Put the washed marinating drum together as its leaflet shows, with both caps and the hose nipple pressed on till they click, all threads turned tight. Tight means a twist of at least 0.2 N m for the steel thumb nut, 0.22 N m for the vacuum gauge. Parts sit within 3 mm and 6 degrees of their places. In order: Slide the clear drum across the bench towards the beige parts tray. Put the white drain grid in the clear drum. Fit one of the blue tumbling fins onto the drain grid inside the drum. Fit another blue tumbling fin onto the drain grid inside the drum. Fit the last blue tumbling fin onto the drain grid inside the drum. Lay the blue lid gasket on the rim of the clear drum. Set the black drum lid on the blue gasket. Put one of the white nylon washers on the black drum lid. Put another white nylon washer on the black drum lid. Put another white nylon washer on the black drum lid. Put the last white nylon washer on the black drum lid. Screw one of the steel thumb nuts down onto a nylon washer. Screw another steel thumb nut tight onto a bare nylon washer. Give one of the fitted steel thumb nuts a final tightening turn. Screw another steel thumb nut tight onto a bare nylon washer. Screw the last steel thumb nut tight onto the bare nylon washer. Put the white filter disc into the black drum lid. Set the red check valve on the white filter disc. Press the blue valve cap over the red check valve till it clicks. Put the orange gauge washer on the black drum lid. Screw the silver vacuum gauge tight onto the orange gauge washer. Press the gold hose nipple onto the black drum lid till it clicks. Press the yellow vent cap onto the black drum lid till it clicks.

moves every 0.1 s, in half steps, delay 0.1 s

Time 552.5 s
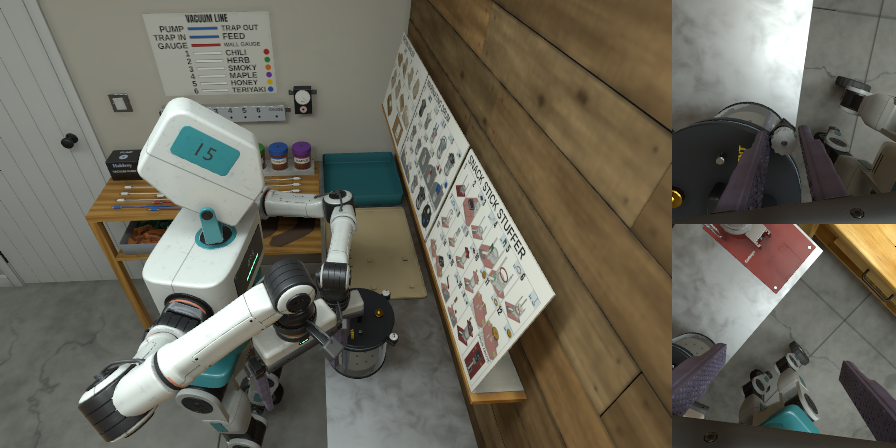C541 R483680345500600500419500441128e421647321 L498740404500600500405500467033e501684478

L500500500500388500500
L500502500500386500500
L500500500500386500500
L500500500500384500500
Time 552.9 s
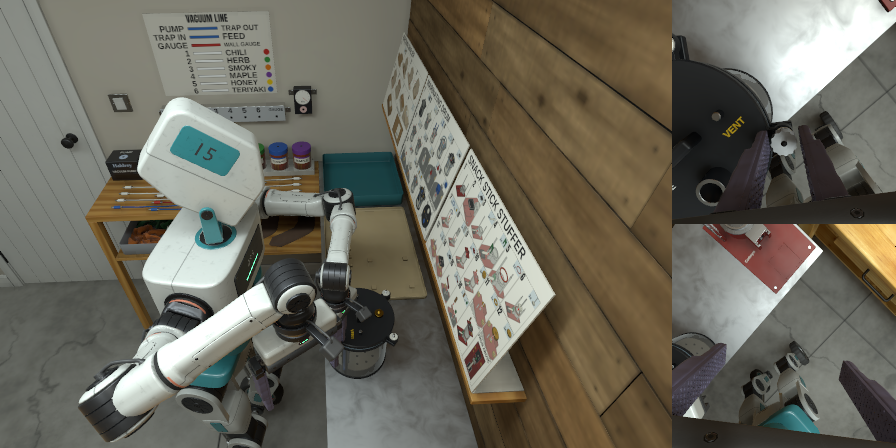C541 R483680345500600500419500441128e421647321 L498740404500600500456500410033e501682478

L500500500500384500500
L500500500500386500500e496480505
L500500500500386500500
L500500500500384500500
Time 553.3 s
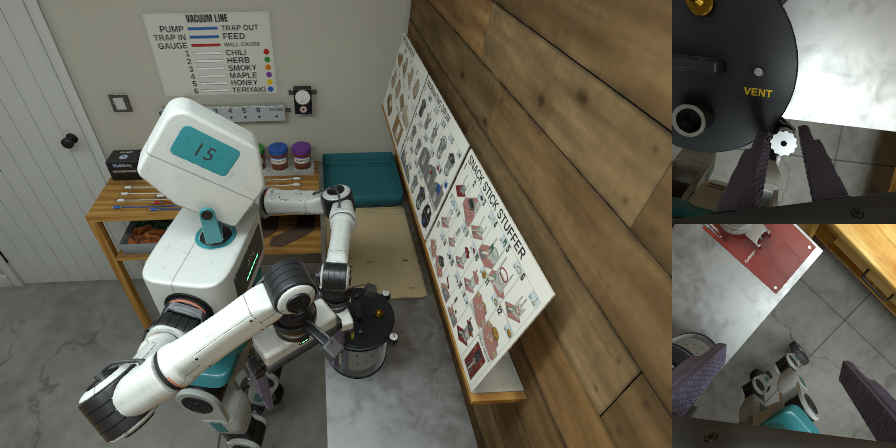C541 R483680345500600500419500441128e421647321 L498740404500600500541500409033e500679478

L500500500500384500500
L500500500499386498500
L500500500499386498500
L500498500500386500500
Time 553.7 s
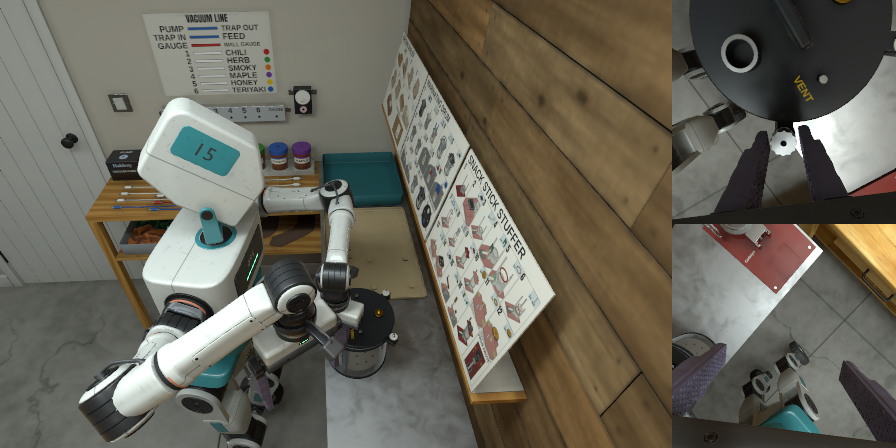C541 R483680345500600500419500441128e421647321 L498740404500600500597500474033e499676479

L500498500498386501500
L500500500500384500500
L500500500500384500500
L500500500500386500500
